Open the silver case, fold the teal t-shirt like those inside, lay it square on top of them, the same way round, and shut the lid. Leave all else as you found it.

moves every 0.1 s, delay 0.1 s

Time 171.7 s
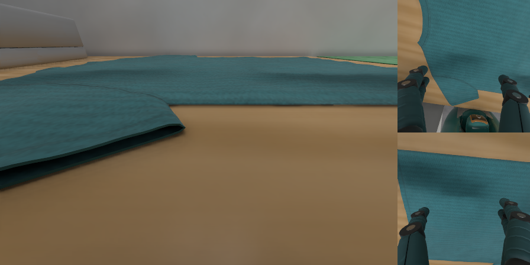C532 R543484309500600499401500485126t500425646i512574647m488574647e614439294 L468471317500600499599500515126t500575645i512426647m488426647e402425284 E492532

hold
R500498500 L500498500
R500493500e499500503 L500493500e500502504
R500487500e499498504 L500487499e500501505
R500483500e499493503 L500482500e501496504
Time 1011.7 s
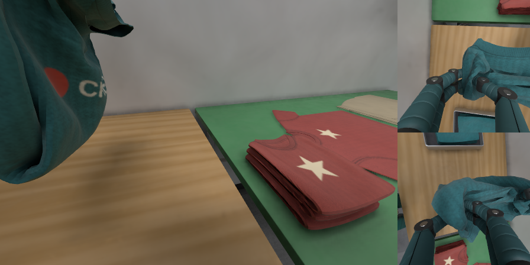C530 R458478297469593517479476595006t500483645i512506647m488507647e540463287 L444482342519596520531513406002t500520644i512501644m488500646e396455272 E500530

hold
E510502
E534506
E562511
E580515
E576514
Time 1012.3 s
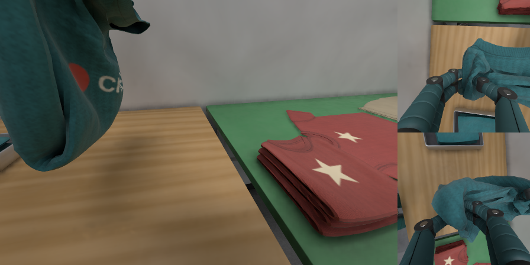C532 R469477303472593522494476597006t500483645i512506647m488507647e548462280 L462481349522596517516513402002t500520644i512501644m488500646e404455288 E509532

E552510
hold
hold
hold
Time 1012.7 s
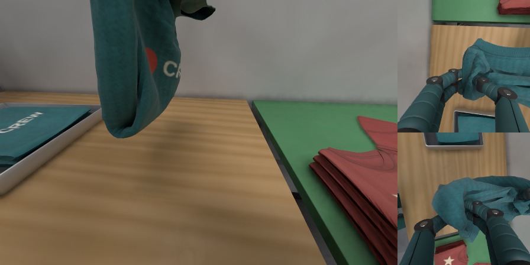C534 R486477308477593527516476596006t500483645i512506647m488507647e558461269 L489480355525596511494513401002t500520644i512501644m488500646e419454308 E522534

hold
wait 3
B499503501
B498508502
B497513503
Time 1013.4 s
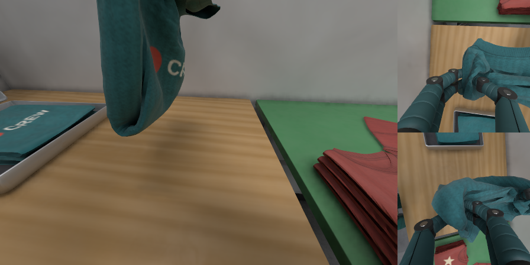C534 R487476308477593527517476596006t500483645i512506647m488507647e557461268 L490480355525596511493513401002t500520644i512501644m488500646e418454308 E522534

B496518505
B495523506
B494527507
B493531508
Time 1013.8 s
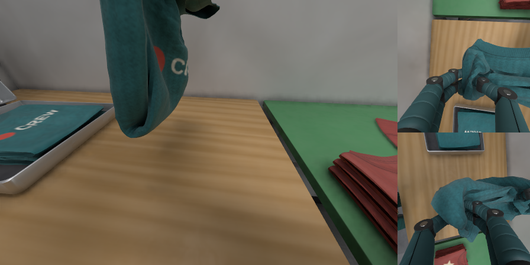C534 R486476308477593527517476596006t500483645i512506647m488507647e557461269 L490480355525596511493513401002t500520644i512501644m488500646e417454308 E522534

B492534509
B492535510
B492536510
B491537510
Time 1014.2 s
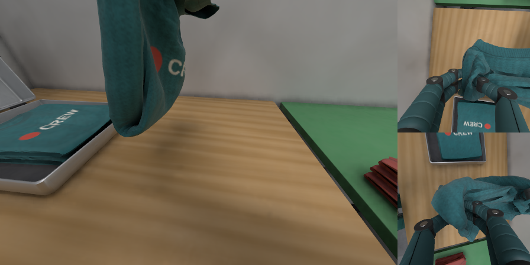C534 R486476308477593527516476596006t500483645i512506647m488506647e556461269 L490480355525596511493513401002t500520644i512501644m488500646e417454308 E522534

B491536510
B492535510
B493533509
B493530508
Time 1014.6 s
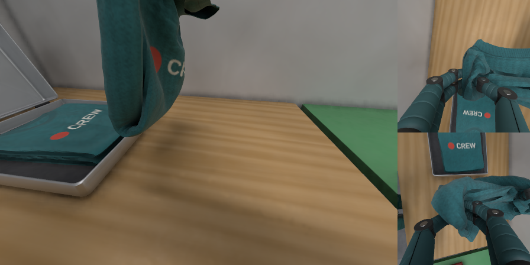C534 R486476308477593527517476596006t500483646i512506647m488506647e557461269 L490480355525596511493513401002t500520644i512501644m488500646e418454308 E522534

B494526507
B495522506
B496518505
B497513503
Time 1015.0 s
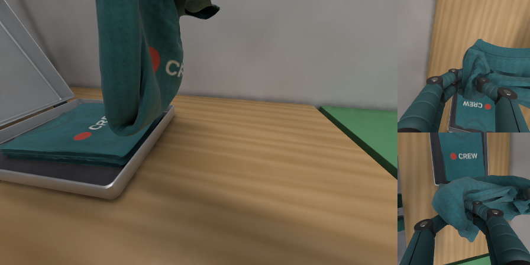C534 R486476308477593527517476596006t500483646i512506647m488506647e558461269 L490480355525596511493513401002t500520644i512501644m488500646e419454308 E522534

B498507502
hold
hold
hold
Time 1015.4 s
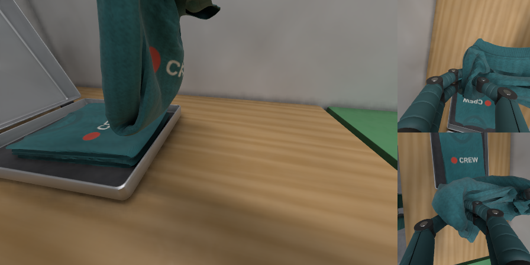C534 R486477309477593527517476596006t500483646i512506647m488506647e559461268 L490480355525596511493513401002t500520644i512501644m488500646e420454308 E522534

hold
hold
hold
hold
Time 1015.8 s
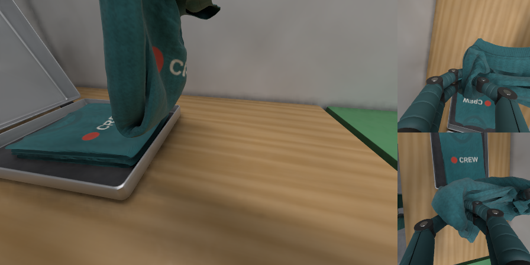C534 R486476308477593527517476596006t500483646i512506647m488506647e559461268 L490480355525596511493513401002t500520644i512501644m488500646e420454308 E522534

hold
hold
hold
hold
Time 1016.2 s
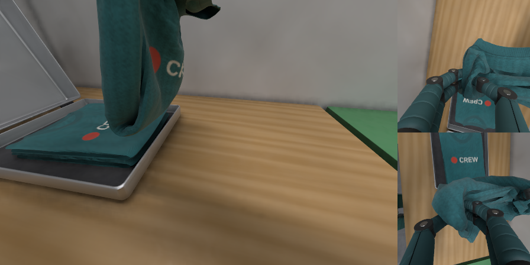C534 R486476308477593527517476596006t500483646i512506647m488506647e559461268 L490480355525596511493513401002t500520644i512501644m488500646e420454308 E522534

hold
hold
hold
hold
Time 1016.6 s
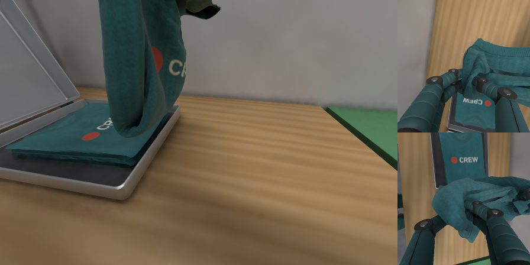C534 R486476308477593527517476596006t500483646i512506647m488506647e559461268 L490480355525596511493513401002t500520644i512501644m488500646e419454308 E522534

hold
hold
hold
R500501503 L500501503
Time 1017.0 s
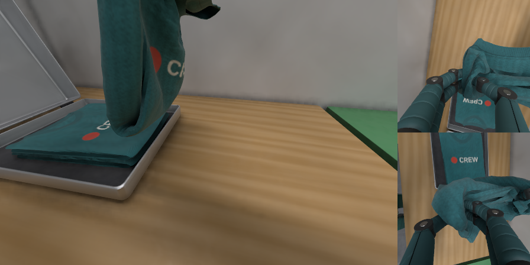C534 R486476308477593527517476596006t500483646i512506647m488506647e559461268 L490480355525596511493513401002t500520644i512501644m488500646e419454308 E522534

R500501507e501494499 L500501506
R500502509e502492499 L500502509501500500500
R501503510500499500500e501493499 L500503510
R501505510e500498500 L499505510501499500500
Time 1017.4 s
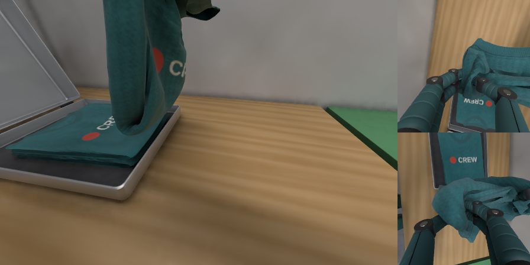C534 R486477311477593527516476596006t500483646i512506647m488506647e559459268 L490481358525596512493514401002t500520644i512501644m488500646e421454309 E522534

R500504510 L499505509
R500506508 L500507507501499500500
R499507506500499500500 L500507506
R499508504 L499508505501500500500
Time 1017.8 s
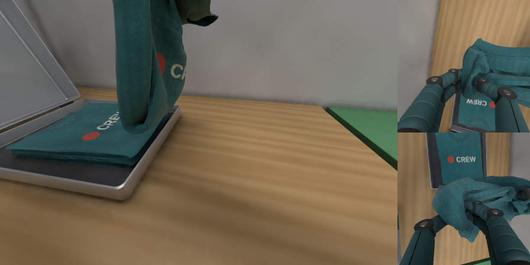C534 R487480315477594527516476596006t500483646i512506647m488506647e558459268 L490483361525596513495515401002t500520644i512501644m488500646e422455309 E522534

R499509503 L498509504501500500500
R499510503 L498510503
R499511503 L499511502501500500500
R499511502 L499511502
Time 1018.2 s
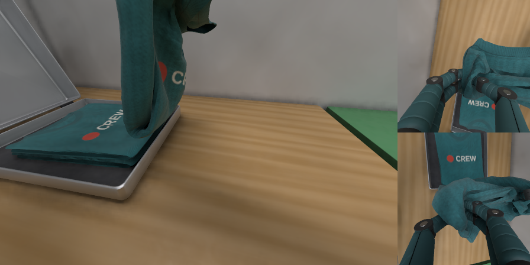C534 R486484317477594527515476596006t500483646i512506647m488506647e558462268 L489487363525596514495516401002t500520644i512501644m488500646e421458309 E522534

R499510501 L499510502
R499509501 L499509501
R499508500 L499508500
R499505500 L499504500
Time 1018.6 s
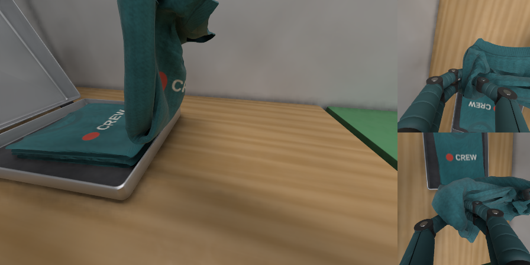C534 R486489318477594527515476596006t500483646i512506647m488506647e558465269 L489492364525596515495516401002t500520644i512501644m488500646e419460309 E522534

hold
L500500500
hold
hold
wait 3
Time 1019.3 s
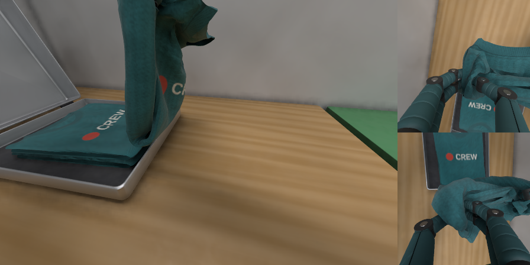C534 R485489318477594527515476596006t500483646i512506647m488506647e558465269 L489493364525596515495516402002t500520644i512501644m488500646e419460309 E522534

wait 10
R498501500 L498501500501499499500
R495503500 L495502501
R493504500 L492504501500500498500
R492504501500500501500 L492505501
R492505501 L491505501500500498500
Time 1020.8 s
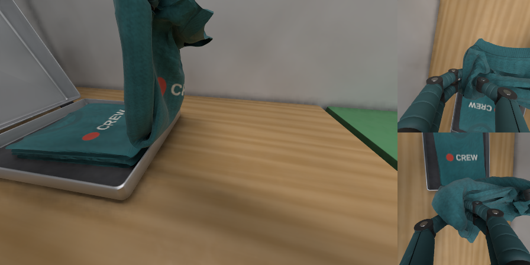C534 R483490318477594527515476596006t500483646i512506647m488506647e556466269 L486494364527595515496517402002t500520644i512501644m488500646e416461308 E522534

R491506501500500502500 L491505501500500498500
R490506501 L490506500499500497500
R491506501500500501500 L490506500
R491506501500500501500 L489506501500500498500
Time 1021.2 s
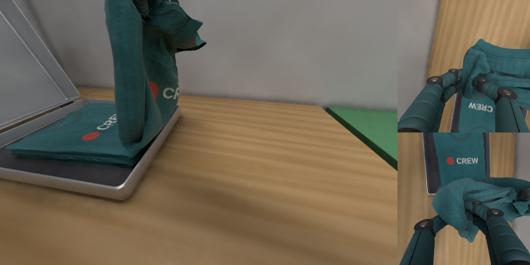C534 R479493318475593527516477596006t500483646i512506647m488506647e554467269 L482497364531594515496517401002t500520644i512501644m488500646e411463307 E522534

R491506501 L490506501500500497500
R491505501500500501500 L491506501
R492504501 L492504501500500498500
R493504500500500502500 L493504501500500498500
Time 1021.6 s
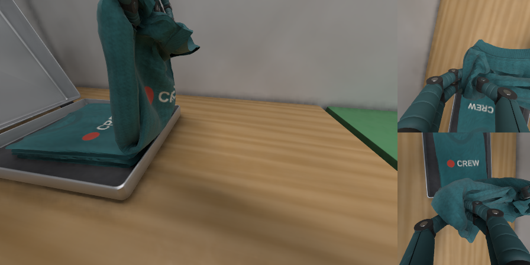C534 R475495319474593527516477596006t500483646i512506647m488506647e551468269 L478499365534593515497517401002t500520644i512501644m488500646e407465306 E522534

R494503500 L494503501
L497502500
hold
R501500500
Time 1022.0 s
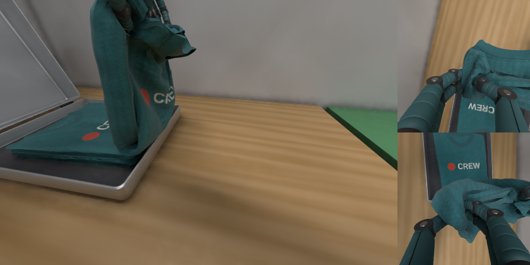C534 R473496319472592527516477596006t500483646i512506647m488506647e550469269 L477500365535593515497517401002t500520644i512501644m488500646e405465305 E522534

hold
R500500500
hold
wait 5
R502500500 L502500500
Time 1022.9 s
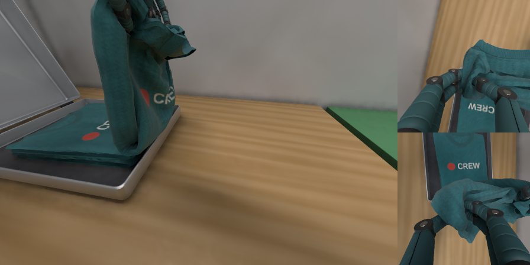C534 R473496319472592527516477596006t500483646i512506647m488506647e550469269 L477500365535593515497517401002t500520644i512501644m488500646e405465305 E522534

R504500500500501500500 L504500500 B500502501
R506500499 L506500499 B500503503
R506500498 L508500499500501499500 B500505504
R508500498500501500500 L510500498 B500506505
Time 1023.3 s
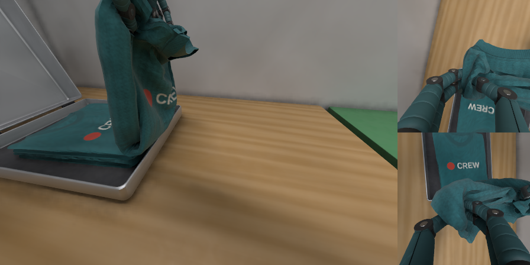C534 R476496318473592527517477596006t500483646i512506647m488506647e552470269 L479500364535592514497517401002t500520644i512501644m488500646e406466306 E522534

R511499498 L513499498500501500500 B500507505
R513499498500501500500 L515500498 B500508506
R515500497500502500500 L518500497500502500500 B499509507
R516500497 L519500496 B499511508
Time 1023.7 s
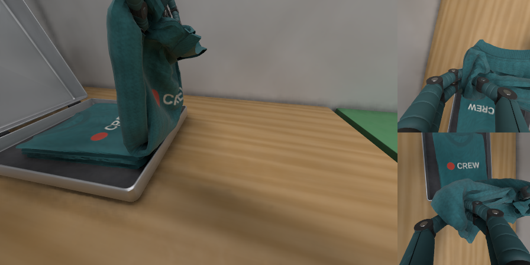C534 R481496318473592528520477595006t500483646i512506647m488506647e557471269 L485500363536592514495517402002t500520644i512501644m488500646e411466307 E522534

R518500496499502500500 L521499495500502500500 B500512509
R519500496499502500500 L522499496500502500500 B500513510
R521500496500502500500 L524501496500502500500 B499513510
R522499495500502500500e522501495 L526501495500502500500 B499514510
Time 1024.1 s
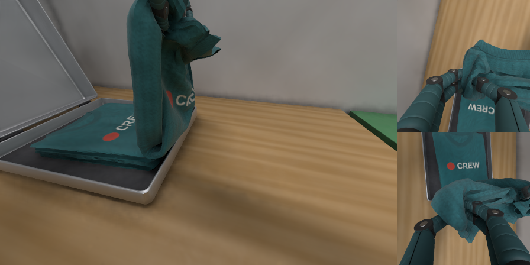C534 R489496316474592528522477595006t500483646i512506647m488506647e565473267 L495500361536593512492516402002t500520644i512501644m488500646e417466309 E522534

R523499493500502500500 L527499493501502500500 B500515511
R523500493500502500500 L527499493500503500500 B500515512
R524501494499502500500 L528500494500503500500 B499516512
R526500493499503500500 L530500493500502499500 B499516513
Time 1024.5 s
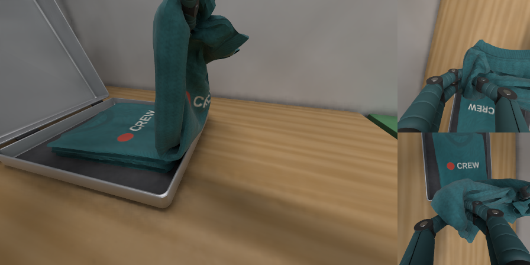C534 R500496313475592529525477594006t500483646i512506647m488506647e574474265 L507500359536593511488516402002t500520644i512501644m488500646e426466311 E522534

R525499492500503500500 L530499492500502499500 B499517513
R526500492500503500500 L530500492500503500500 B500517513
R526500493 L530500492500503500500 B500517513
R526500493500502500500 L530501492500502500500 B499517513
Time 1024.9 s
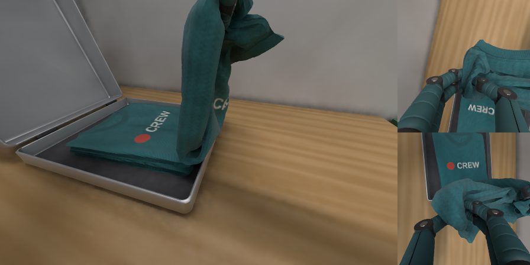C534 R511496310476592530529477593006t500483646i512506647m488506647e583476261 L520500356537592510484516403002t500520644i512501644m488500646e437465312 E522534

R526500491500503500500 L530500491501502500500 B499517513
R525499490500503500500 L529499489501503500500 B499517513
R524499491500502500500 L528499490500503500500 B499517512
R524500492499502500500 L529500491500503500500 B500516512
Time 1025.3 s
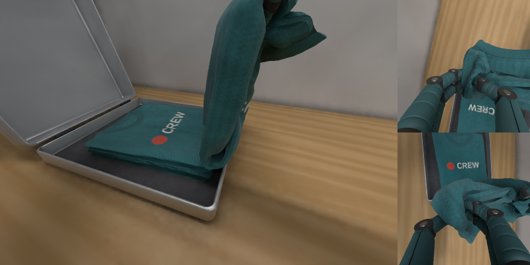C534 R522496307478592531533477592006t500483646i512506647m488506647e592477256 L533500352537592509480517403002t500520644i512501644m488500646e448464311 E522534

R524500492499503500500 L528500491500502500500 B500515512
R523500492 L526500491500502500500 B500515512
R522500491500502500500 L525501490500502500500 B499515511
R519499491500502500500 L523499491500502500500 B499514510
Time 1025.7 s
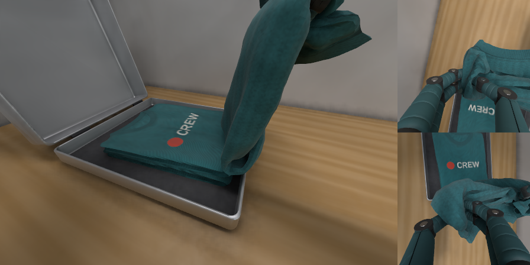C534 R532496303479592532536477591006t500483646i512506647m488506647e599479250 L544500348537593507477517404002t500520644i512501644m488500646e458463309 E522534

R518500492500502500500 L521499492500502500500 B499513510
R518500493500502500500 L521500492500502500500 B500512509
R517500493500502500500 L520500492 B500511508
R514500494 L517500493500501499500 B500510508
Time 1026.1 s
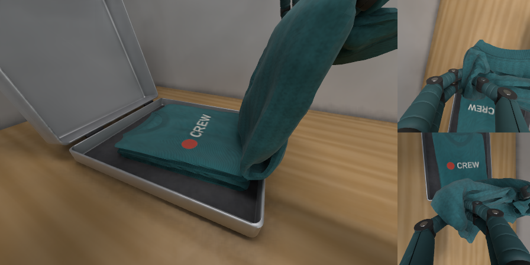C534 R539496300480592532539477589006t500483646i512506647m488506647e605479245 L553500344537593506475516405002t500520644i512501644m488500646e467462306 E522534

R513499494500501500500 L514500494501502499500 B500509507
R511499494 L512499494 B500507506
R510500496500501500500 L511500495500501500500 B499506505
R508500497 L510500496 B499505504
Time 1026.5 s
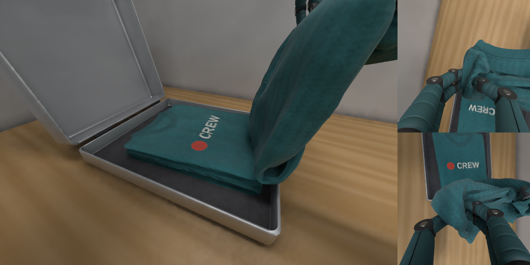C534 R544496298480592533540477589006t500483646i512506647m488506647e608480241 L559500342538592506473517405002t500520644i512501644m488500646e472462304 E522534

R506500497500501500500 L507500497 B500504503
R503500498 L504499498 B500503502
R502500499
hold
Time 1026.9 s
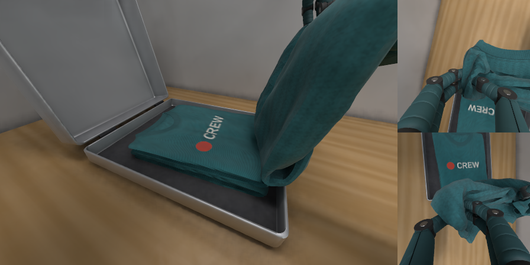C534 R546496298481592533540477588006t500483646i512506647m488506647e610480240 L561500341538592505473517405002t500520644i512501644m488500646e474461303 E522534

hold
R500500500
hold
hold
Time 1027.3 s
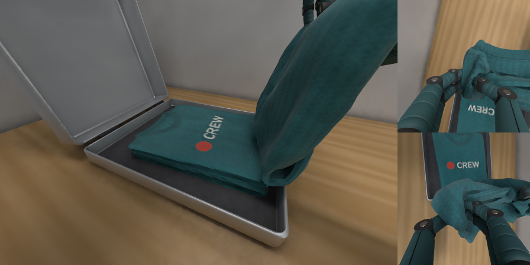C534 R546496298481592533540477588006t500483646i512506647m488506647e610480240 L561500341538592506473517405002t500520644i512501644m488500646e474461303 E522534

L500500500
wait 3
E497500
E481500
E458500
E443500
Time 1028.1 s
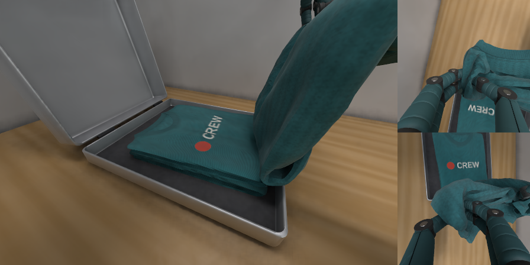C534 R544496299479592532537477590006t500483646i512506647m488506647e609480244 L557500343538592507476517404002t500520644i512501644m488500646e471461302 E520534

E449500
hold
hold
hold
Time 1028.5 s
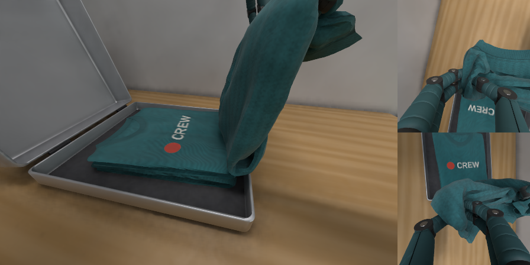C534 R529496306473592527518477596006t500483646i512506647m488506647e604480266 L533500352536592514496517402002t500520644i512501644m488500646e457461295 E508534

hold
hold
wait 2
R496501500 L495500501
R491501501 L491501501500500501500
